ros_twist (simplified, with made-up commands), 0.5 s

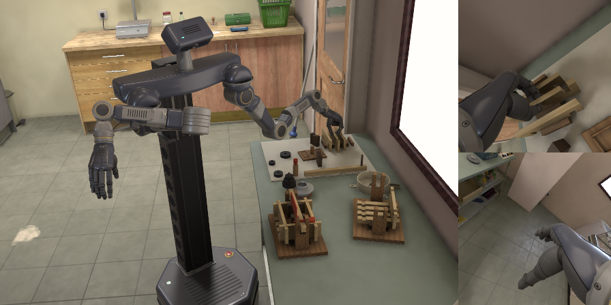R 322 -440 1151, 0 0 -100, 85 -53 0, 96, tips 15 -12 123, 21 106 124, 4 106 125, -13 107 122, -28 104 102. L 72 781 858, 0 1 -100, -47 -88 -1, 7, tips 15 -35 124, 24 -57 125, 6 -57 125, -10 -40 64, -21 -39 57. Base. Camera 1590 -725 1908, -76 44 -48, 53 85 -7

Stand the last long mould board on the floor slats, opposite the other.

right_twist: {linear: {x: 0.000, y: 0.000, z: 0.000}, angular: {x: 0.00, y: 0.00, z: 0.00}}
right_gripper: {position: 0.096}
right_thumb: {thumb_x: 0.000, thumb_y: 0.000, thumb_z: 0.000}
right_index: {index_x: 0.000, index_y: 0.000, index_z: 0.000}
right_middle: {middle_x: 0.000, middle_y: 0.000, middle_z: 0.000}
right_ring: {ring_x: 0.000, ring_y: 0.000, ring_z: 0.000}
right_little: {little_x: 0.000, little_y: 0.000, little_z: 0.000}
left_twist: {linear: {x: -0.001, y: 0.001, z: 0.042}, angular: {x: 0.00, y: 0.00, z: 0.00}}
left_gripper: {position: 0.000}
left_thumb: {thumb_x: 0.001, thumb_y: -0.006, thumb_z: -0.003}
left_index: {index_x: -0.002, index_y: 0.005, index_z: -0.003}
left_middle: {middle_x: 0.000, middle_y: 0.003, middle_z: -0.001}
left_ring: {ring_x: 0.000, ring_y: 0.000, ring_z: -0.006}
left_little: {little_x: 0.001, little_y: -0.002, little_z: -0.003}
cmd_vel: {linear: {x: 0.000, y: 0.000}, angular: {z: 0.000}}
